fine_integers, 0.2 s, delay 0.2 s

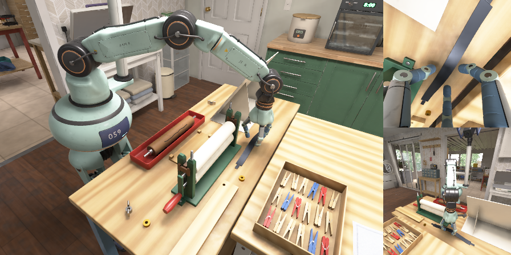R 586 310 43, 0 0 -100, 100 -1 0, 52, tips 0 -34 147, 29 17 147, -29 17 147. Base. Camera 754 -429 598, -45 68 -58, 83 56 2
58606,30989,4284,22330,22083,-29,5184,0,-3392,14658,2943,1694,14689,-2930,1704,14668,0,0,0

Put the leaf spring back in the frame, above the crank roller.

58592,31066,1864,22302,22060,-34,2576,0,-2046,14659,1734,1036,14691,-1739,1051,14669,-15,-7,-2
